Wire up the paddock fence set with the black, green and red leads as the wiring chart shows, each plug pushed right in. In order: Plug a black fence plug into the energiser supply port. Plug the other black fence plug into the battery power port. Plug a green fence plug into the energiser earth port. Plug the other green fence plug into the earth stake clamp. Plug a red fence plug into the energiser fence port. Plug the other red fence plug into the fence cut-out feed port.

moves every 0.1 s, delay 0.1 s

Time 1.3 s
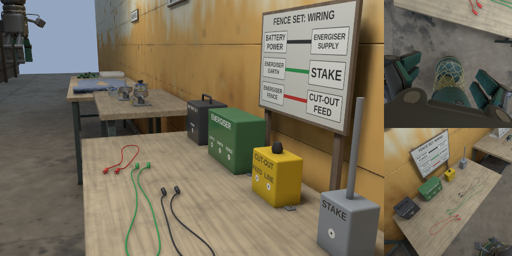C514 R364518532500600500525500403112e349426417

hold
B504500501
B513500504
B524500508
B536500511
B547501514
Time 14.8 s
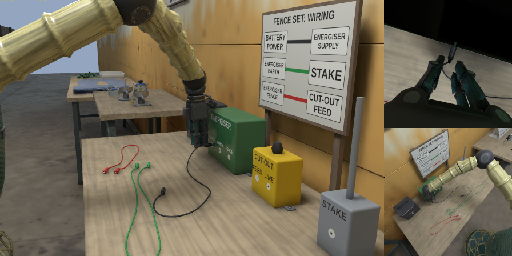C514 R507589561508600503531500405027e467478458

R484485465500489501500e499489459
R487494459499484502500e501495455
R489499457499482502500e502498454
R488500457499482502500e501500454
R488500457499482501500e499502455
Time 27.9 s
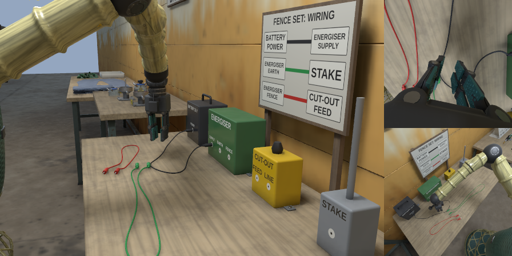C514 R470583554501600503598499478027e467475443

R490522456498478501500e506512466
R492524465498482501500e505513474
R495519477498488500500e504510485
R497511489
R499504497499498500500
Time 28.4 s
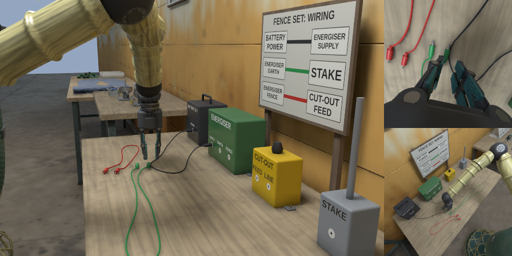C514 R466593533500600501599500514027e470480426

hold
hold
R499500500500500500492
R498502500
R497505499
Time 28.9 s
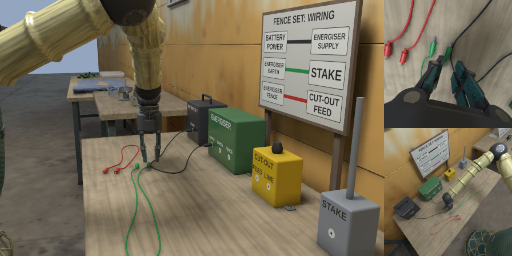C514 R465595532500600500599500516026e470480426

R496509498500501500500
R495513498
R496514499
R498513500
R499509500
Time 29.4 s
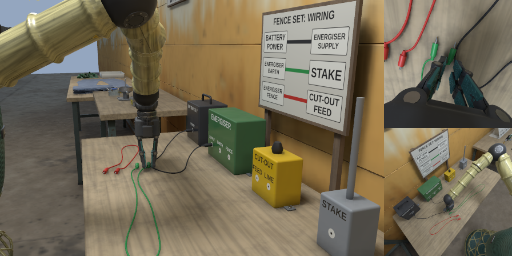C514 R463600531500600500599500515019e471482427

R500504500e502505500
hold
R500501500500500500481
hold
hold
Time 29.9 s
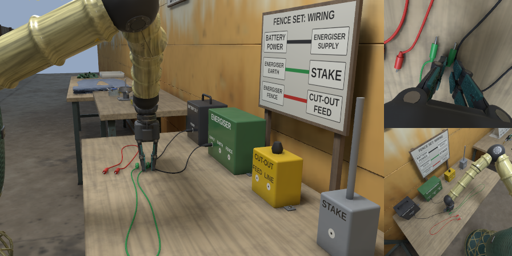C514 R463602531500600500599500515014e472483428

hold
hold
hold
R500491500
R501480501500501500500
R504470501500506500500e493487492
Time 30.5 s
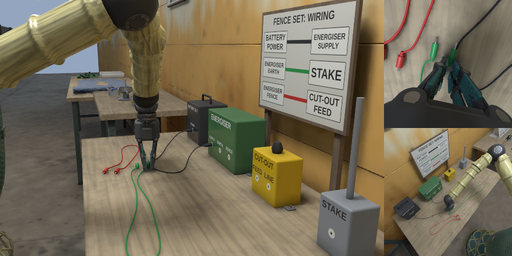C514 R464600531500600500599500515012e471482427

R509466502500513500500e492486491
R518471503500522500500e492486495
R526480504500528500500e494489501
R530490506500531500500e497493505
R531497506500532500500e498495509
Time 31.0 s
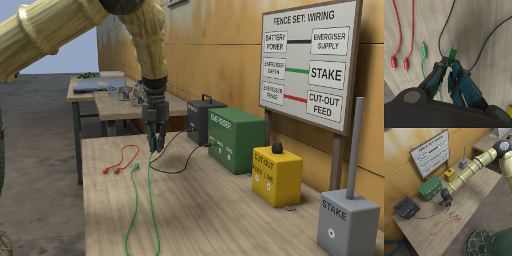C514 R473586533500600500598500478012e467475424

R532500505500532500500e499496510
R532500506501532499500e499496511
R531500506501532499500e499497512
R531501506500531499500e499498513
R533505506500529499500e501502515
